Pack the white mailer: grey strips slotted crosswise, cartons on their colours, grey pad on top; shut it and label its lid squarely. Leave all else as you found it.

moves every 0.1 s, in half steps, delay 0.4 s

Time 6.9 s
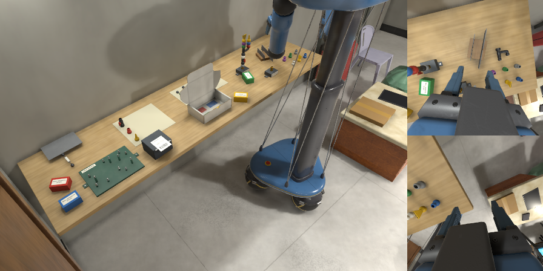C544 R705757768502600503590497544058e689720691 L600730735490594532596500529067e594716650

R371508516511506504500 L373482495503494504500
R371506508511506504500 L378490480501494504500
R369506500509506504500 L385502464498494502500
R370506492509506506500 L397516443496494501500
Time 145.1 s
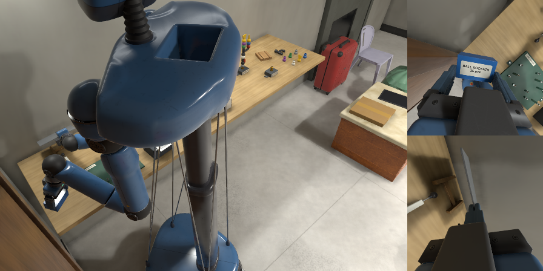C544 R304751527441541569473409531002e418720499 L341742421467594508523499597085e429725397

R553392489500500500500
R553404491498498498500
R544428493498498498500
R530454496
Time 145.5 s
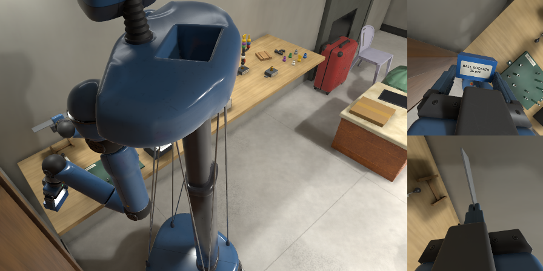C544 R311725525441540570474408530002e422721498 L341742421467594508523499597085e429725397

R516478499500500500500
R504492501
hold
hold
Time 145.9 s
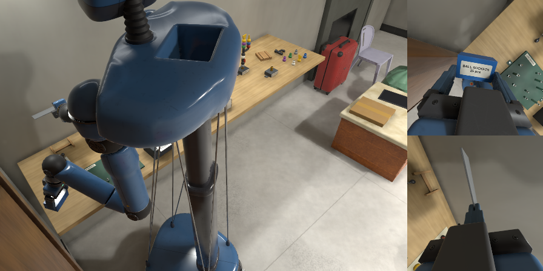C544 R321706523440542568473409532002e424722498 L342742421466594508523499597085e429725397

hold
hold
B498498498
B496495496
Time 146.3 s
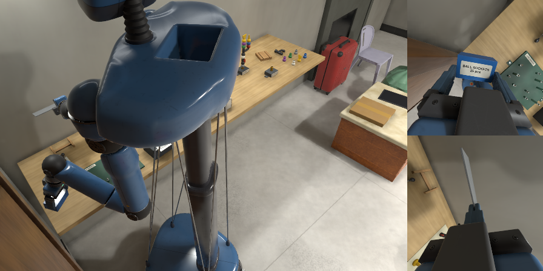C544 R323704523440542568472409532002e424722498 L341742421467594508523500597085e429725397

B493491493
B490487490
B487484487
B485481484
B482478482
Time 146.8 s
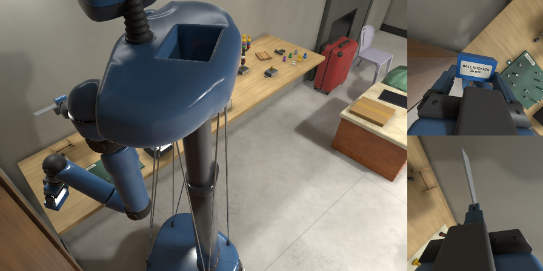C544 R324704525441542569473409532002e427722500 L342742423467594509523499597085e430725399

B480475479
B478472477
L502498502 B475469475
B473467473
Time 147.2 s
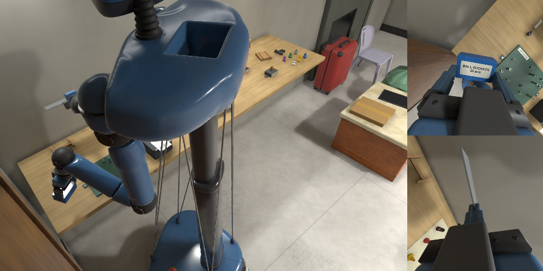C544 R336704537444542572474409533002e438722508 L349742434467594510528499596085e436725407

B471466470
B470464469
B468462468
B467460467
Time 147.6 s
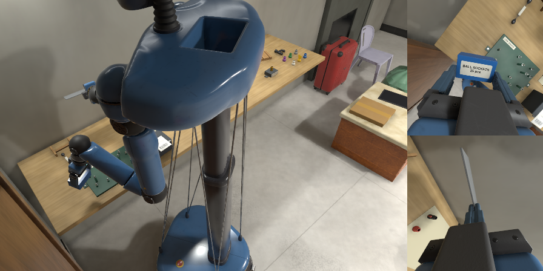C544 R355705555449542575476409535002e456722520 L361742452468594512535499594085e447725419

B467459466
B466459465
B465459465
B465458465
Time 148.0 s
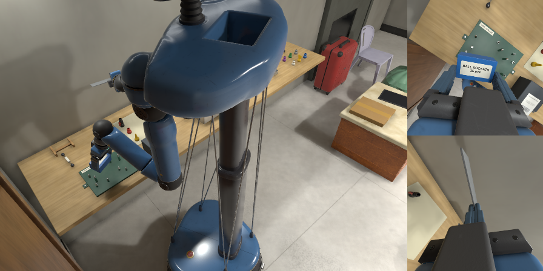C544 R384704578457542580480409537002e481722532 L380742474469594515543499590085e462725433

B466458465
B466459465
B466460466
B467460467
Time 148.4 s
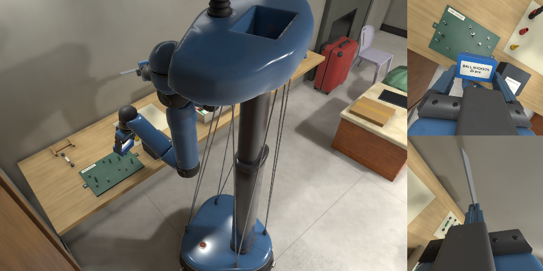C544 R418705599466542584484409539002e509722543 L403742497471594519553500585085e480725447

B468461467
B470463469
B471465471
B473467472
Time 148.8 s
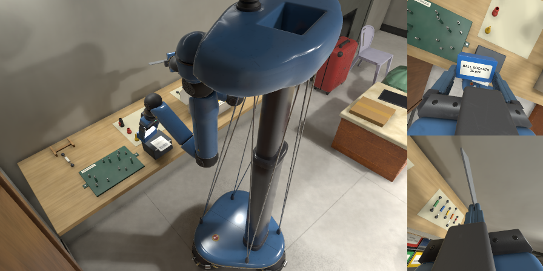C544 R454704616475542587488409540002e538722551 L427742516473594522562500579085e499725458

B475470474
B477472477
B480475479
B482478481
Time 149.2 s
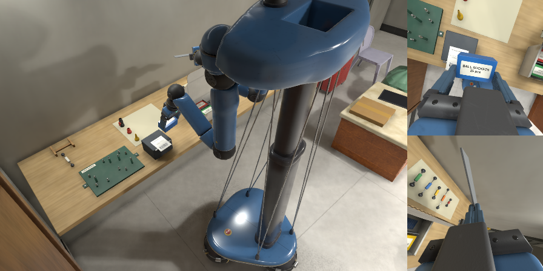C544 R487704628483542589492409541002e564722555 L451742531475594524569500573085e516725467

R498500498 B485481484
B487483487
B490487489
B493491492
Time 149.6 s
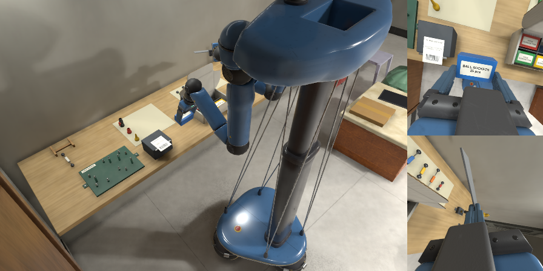C544 R512704635490542590495409542002e583722557 L470742540477594526574500567085e529725472

B496495495
hold
hold
hold
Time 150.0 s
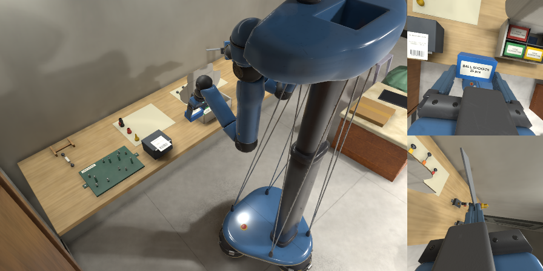C544 R526704638493542591497409542002e592722557 L480742545478594527576500565085e535725474

hold
hold
hold
hold
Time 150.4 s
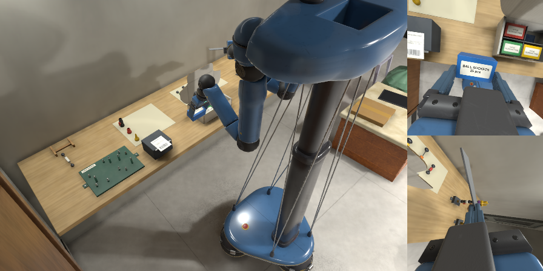C544 R527704638494542591497409542002e593722557 L481742546478594527577500564085e536725474

hold
hold
R507508505497494496500 L498506513500500498500
R521520512493488495500 L498512531
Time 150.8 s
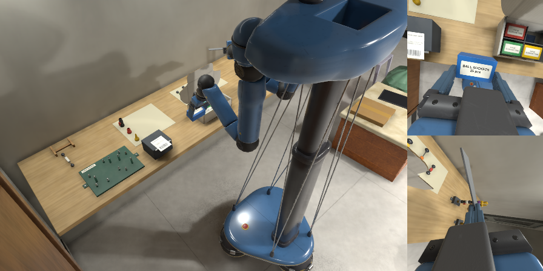C544 R527704638494542591497409542002e593722557 L481742546478594527577500564085e536725474

R543536520487476495500 L498522560497500496500
R562544524484464491500 L501530584494500493500
R577536517487454495500 L507534603494500491500
R582522504492450502500 L512534612494498491500
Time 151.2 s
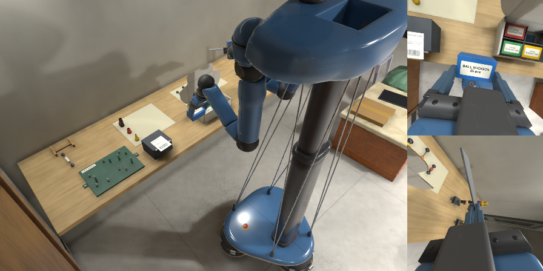C544 R528706639492543590494410543002e596722557 L481743548479594527577499564085e534725476

R581498486502452508500 L521530614494498493500
R572476473511458512500 L530526616493500493500
R554466473513470512500 L539520614493500493500
R533470479512482510500 L547514613493500493500
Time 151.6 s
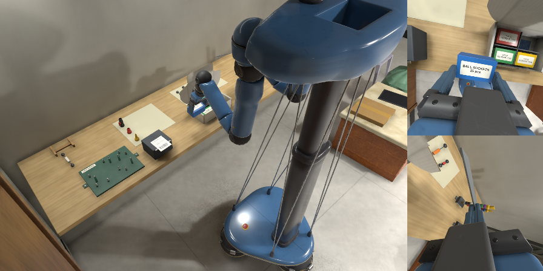C544 R543714643469553579477415548002e614725549 L481750567484596522576498564085e526724492

R514484491507490505500 L557508609493500493500
L561504600491498496500
L555500581493498497500
L546498556496500499500
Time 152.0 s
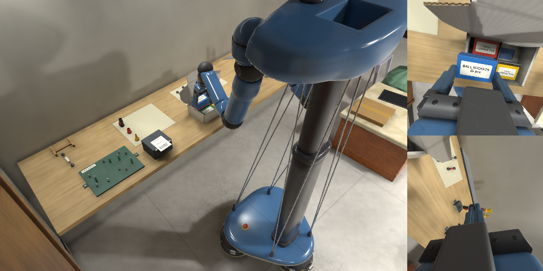C544 R557709638445544570472410535002e622724535 L489756592489598516576498565085e521717513

L528496529
L512496510
hold
hold
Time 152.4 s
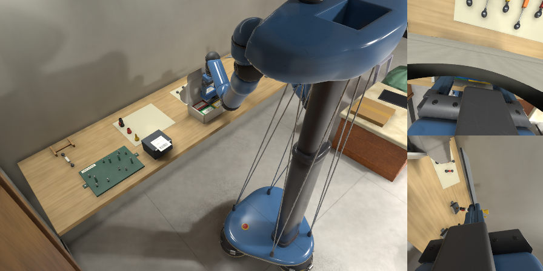C544 R558708638442542570472409532002e622724535 L500757612491599509575500566085e523708530

L498500500500500498500
hold
hold
hold
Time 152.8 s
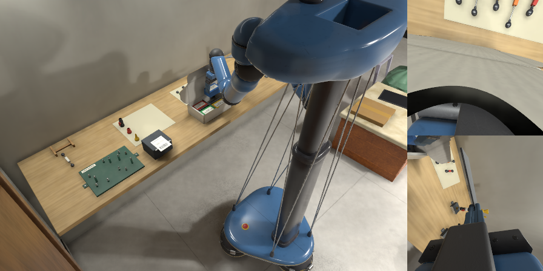C544 R558708637442542570472409532002e622724535 L503756615491599509575500566085e523707531

hold
hold
hold
R500500498 L500498500
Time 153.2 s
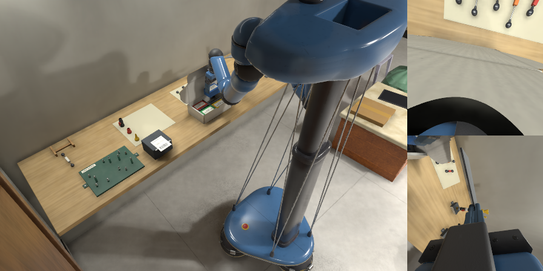C544 R558708638442542570472409532002e622724535 L503757615492599509575500566085e523706532

R498500498
hold
hold
hold
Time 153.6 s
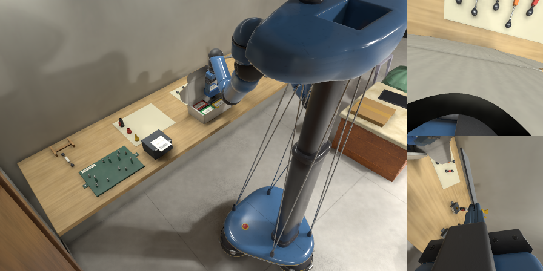C544 R558708637442542570472409532002e622724535 L503757615492599509575500566085e523706532

L498504502
L497512505
L495522507
L495532507
L495542507
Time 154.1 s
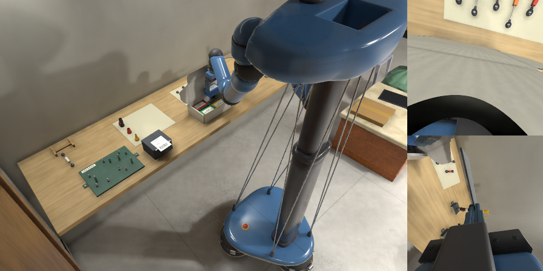C544 R558708637442542570472409532002e622724535 L503757615492599509575500566085e523706532

L497548505
L498546502
L500542500
L500530500
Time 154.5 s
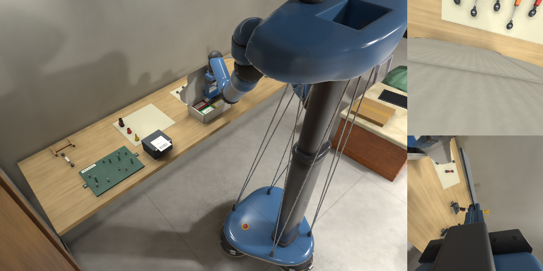C544 R558708637442542570472409532002e622724535 L502763617492599509575500566085e522705533

L500520500
L500510500
L502506498500498500505
hold
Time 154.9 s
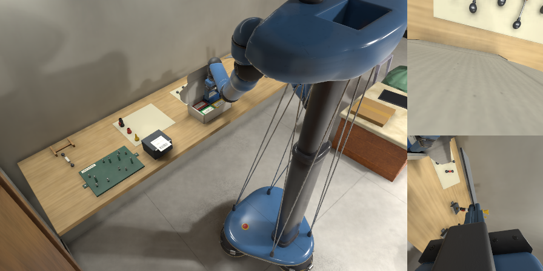C544 R558708637442542570472409532002e622724535 L502773617492599509575500566085e522704534

hold
hold
L500500500
hold
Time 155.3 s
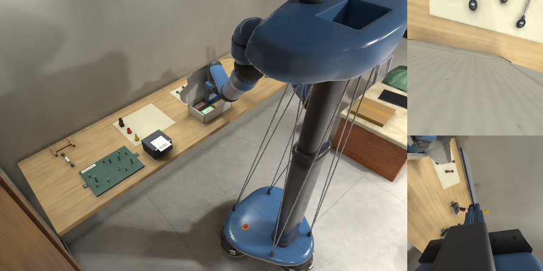C544 R558708637442542570472409532002e622724535 L502775617492599509575500566086e522704534

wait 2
L500490500
L502478498
L503462495
R499500496 L505446493500500500504
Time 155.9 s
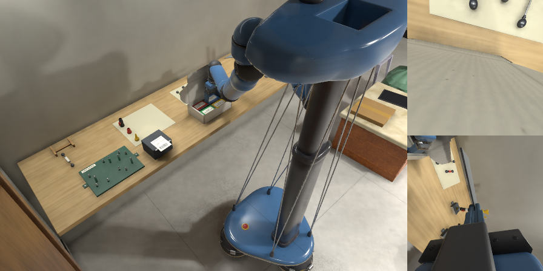C544 R558708637442542570472409532002e622724535 L502775617492599509575500566090e522704535

R494508489496500501500 L503432485
R485520476494502499500 L497430474
R472538455489504496500 L474440462502500500500
R460554435485504495500 L449456449
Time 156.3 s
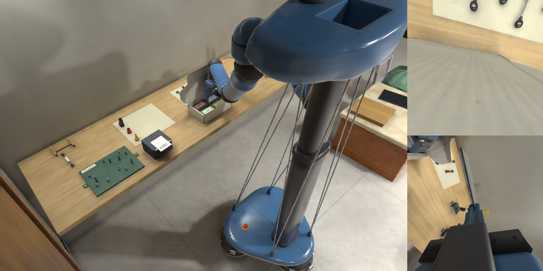C544 R558708637442542570472409532002e622724535 L502769617492599509575500566090e523706533

R453562420487504496500 L425472433504500501500
R448566415489506496500 L410484420504502501500
R440568424 L408488410504502501500
R429570441500502498500 L414486407505500503500
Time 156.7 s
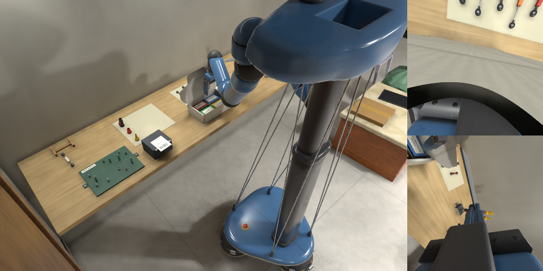C544 R553714630444548568472412539002e628723532 L499755610492599510575499566094e521710526

R414570456504498499500 L421484402505500505500
R401568467506496501500 L428484396503500505500
R399564465506492501500 L437482392503500505500
R402558459507490503500 L447478388503502505500
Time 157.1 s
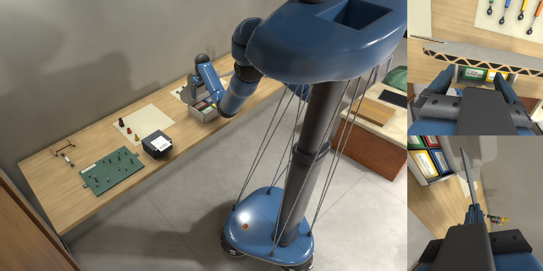C544 R541730613448553567471416545002e636722535 L480751592492599514576497565094e516716512

R420544459505490503500 L457478388504502507500
R442530467505492503500 L467478397502500508500
R469516480 L480482420501500506500
R488506490500498500500 L489488447
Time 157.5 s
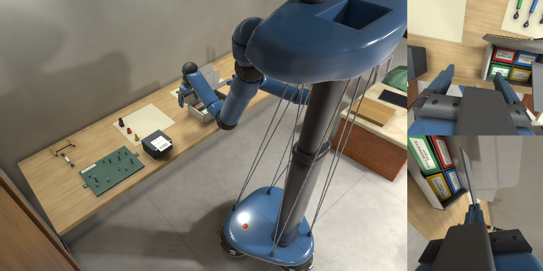C544 R519744605445550567470413539002e626725544 L465747569488598518576497565094e517721498

R498502498 L495494475498500502500
L498498492
hold
R500500500
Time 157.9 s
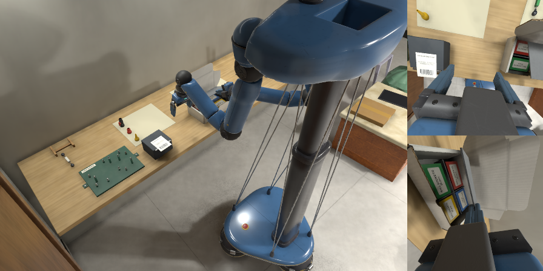C544 R508750598442547566469412535002e621725546 L459742549484597521577499564094e520723489

hold
hold
hold
hold
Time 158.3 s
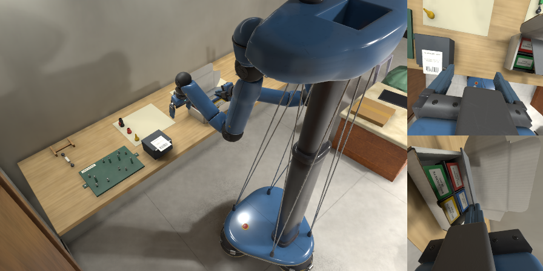C544 R508751599441547566469412536002e621725546 L458742547483597520577500564094e521724489

hold
hold
R498504502
R495510505
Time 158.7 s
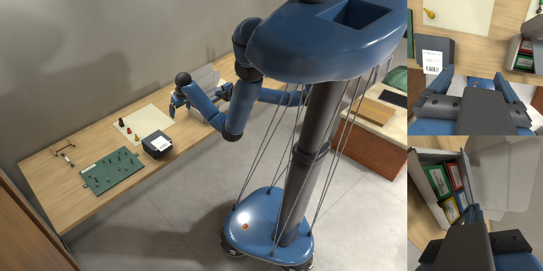C544 R508751598442547566469412536002e621725546 L458742547483597520577500564094e521724489

R493518507498500498500
R492524510497500496500
R489528508
R491530508498500498500
R497528505
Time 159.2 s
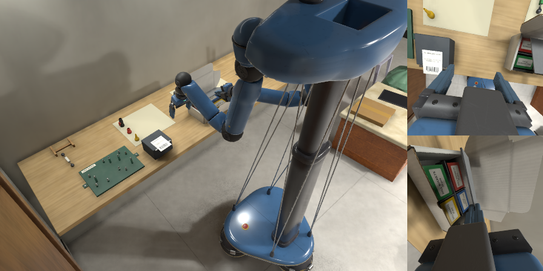C544 R507753599442548566468412536002e620725546 L458742547483597520577500564094e521724489

R498522502
R500514500
R500506500500500500540
R500504500500500500540
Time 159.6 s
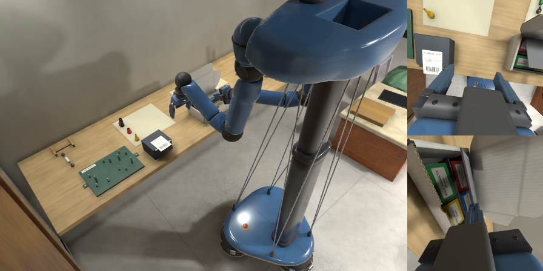C544 R505759601443550565467413537002e617725546 L458742547483597520577500564094e521724489

R500502500500500500540
R500500500500500500540
R500498500500500500540
R500498500500500500527
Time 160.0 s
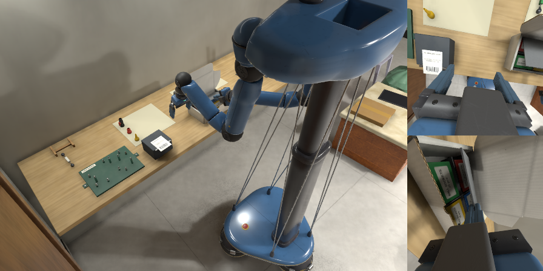C544 R505762601443550565467413537002e617725546 L458742547483597520577500564094e521724489

hold
hold
hold
R500502498497500496500
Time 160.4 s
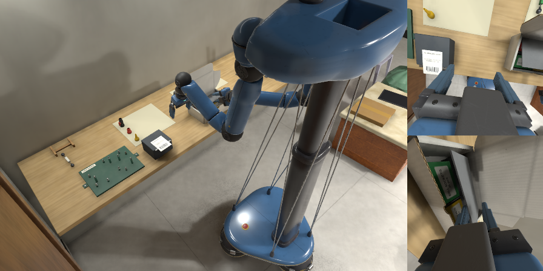C544 R505762601443550565467413537043e617725546 L458742547483597520577500564094e521724489

R498504500493500493500
R498508502487500488500
R499514504480500484500
R497518505475500478500
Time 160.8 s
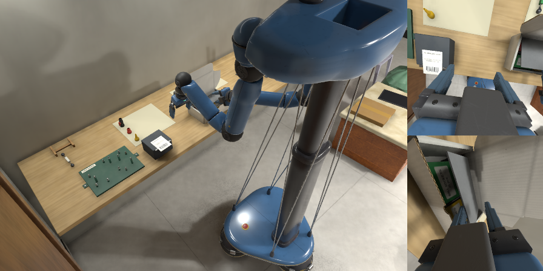C544 R505762601443551565466414538044e617725546 L458742547483597520577500564094e521724489

R496518503473500477500
R498518500472500475500
R500518500472500475500
R502518500473500477500
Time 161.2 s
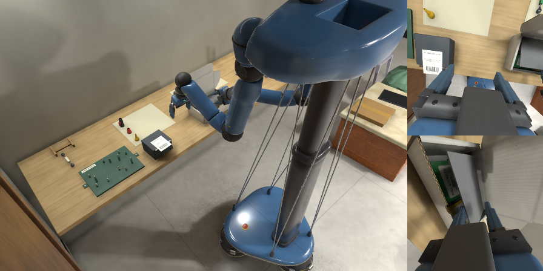C544 R505765602450566557457425549044e611725548 L458742547483597520577500564094e521724489

R504518497473500477500
R504516497475500477500
R504514497478500480500
R502510498483502485500
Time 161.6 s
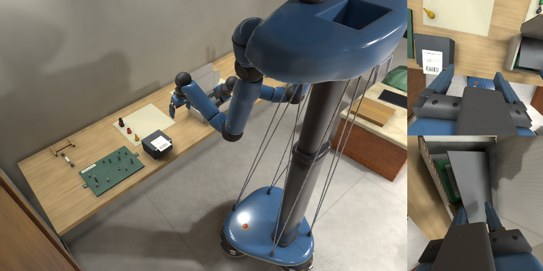C544 R505769602464584541445446563044e601724552 L458742547483597520577500564094e521724489

R502504498490500490500
R502500500495500495500
R502500500
R500500500
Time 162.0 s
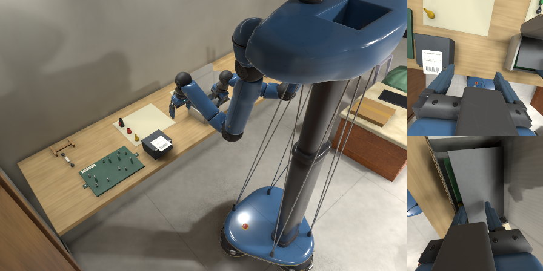C544 R505772602477594526438466571044e592722556 L458742547483597520577500564094e521724489

hold
hold
R500494498 L498504509500508498460
R504486497 L495508517501516496460
R505474495 L494514530503530495460
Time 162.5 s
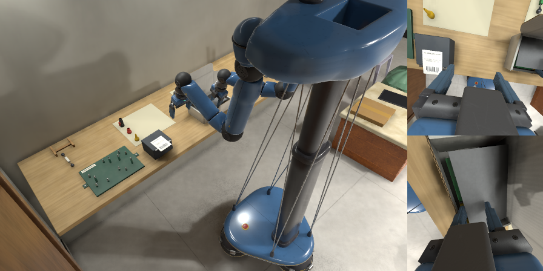C544 R505772601480595523437469571044e591721557 L458742547483597520577500564094e521724489

R508464490 L492518542503542493500
R510454488 L490520553504552491500
R512446487498500500486 L490520559508558488500
R513440493495500503500 L492516559512560489500
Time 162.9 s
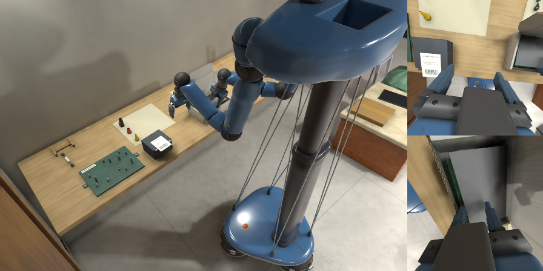C544 R506770601479595523437469571044e592721557 L458743549487597522582498557094e518723491

R513436504489498506500 L493512556516558491460
R513432526478494513500 L493508555518556490465
R516428548467492521500 L494502552523556491500
R520426567465490529500 L494496552527556492500
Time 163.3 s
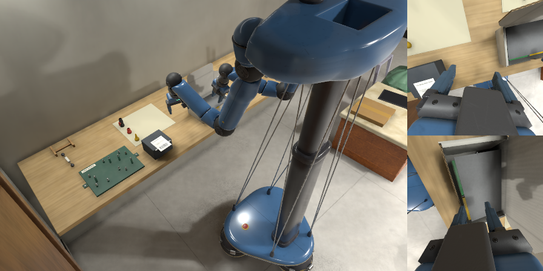C544 R508759598479595523438469572044e593722556 L455748561505596528598489519072e509719498

R524422579466486535500 L494492552529554492500
R535416581471484540500 L494484550533550493500
R542412577478486541500 L495480546536548495500
R549414570486486540500 L495478538534542497500
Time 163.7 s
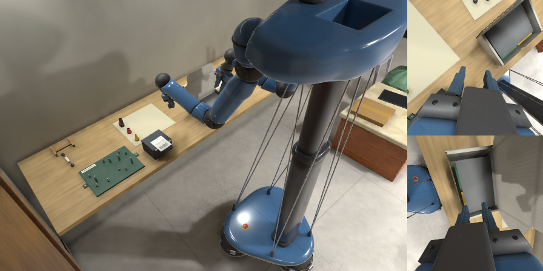C544 R511744606466594504438475574030e592720564 L454749573526590535595483474031e498713505

R548422564491488536500 L496476531532534498500
R533456563491492524500 L496482521524522499500
R515496562486494511500 L498490513514512499500
R490542559479498496500 L499496504
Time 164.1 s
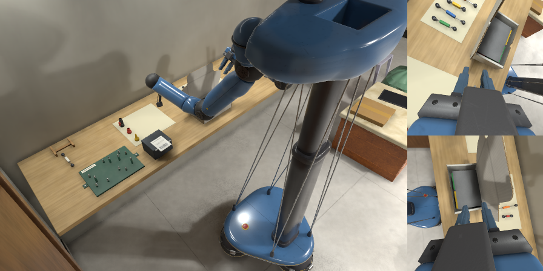C544 R519725623441578481438470572030e596717578 L453746584546578543577490437030e488706511

R470576555474500483500
R466592542475500477500 L498500500500500500500
R471590528476500474500
R480572514481500477500
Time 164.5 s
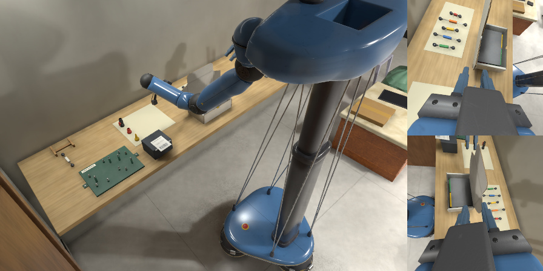C544 R525719637431566470438468572030e596712590 L452743588553571547566500425030e485702513

R489548504489500484500
R496526499494500491500
hold
hold
